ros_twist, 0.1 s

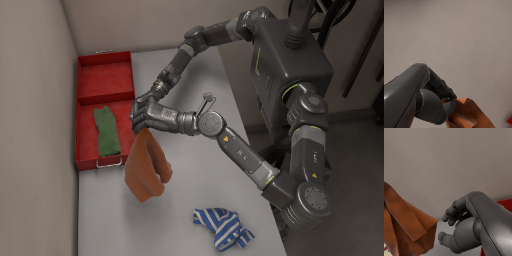R 497 45 230, 7 95 -29, 98 -2 19, 19, tips 15 30 124, 21 64 126, 4 64 125, -13 65 122, -28 67 109. L 511 194 420, 65 -28 -71, -65 28 -71, 0, tips 15 -35 123, 21 -48 125, 4 -45 124, -13 -47 121, -28 -49 109. Base. Camera 488 869 1234, -12 -61 -79, -98 18 0

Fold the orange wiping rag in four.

right_twist: {linear: {x: 0.037, y: 0.102, z: -0.004}, angular: {x: 0.18, y: 0.23, z: 0.37}}
right_gripper: {position: 0.019}
right_thumb: {thumb_x: 0.000, thumb_y: 0.000, thumb_z: 0.000}
right_index: {index_x: 0.000, index_y: 0.000, index_z: 0.000}
right_middle: {middle_x: 0.000, middle_y: 0.000, middle_z: 0.000}
right_ring: {ring_x: 0.000, ring_y: 0.000, ring_z: 0.000}
right_little: {little_x: 0.000, little_y: 0.000, little_z: 0.000}
left_twist: {linear: {x: 0.004, y: 0.001, z: -0.001}, angular: {x: 0.00, y: 0.00, z: 0.00}}
left_gripper: {position: 0.000}
left_thumb: {thumb_x: 0.000, thumb_y: 0.000, thumb_z: 0.000}
left_index: {index_x: 0.000, index_y: 0.000, index_z: 0.000}
left_middle: {middle_x: 0.000, middle_y: 0.000, middle_z: 0.000}
left_ring: {ring_x: 0.000, ring_y: 0.000, ring_z: 0.000}
left_little: {little_x: 0.000, little_y: 0.000, little_z: 0.000}
cmd_vel: {linear: {x: 0.000, y: 0.000}, angular: {z: 0.00}}
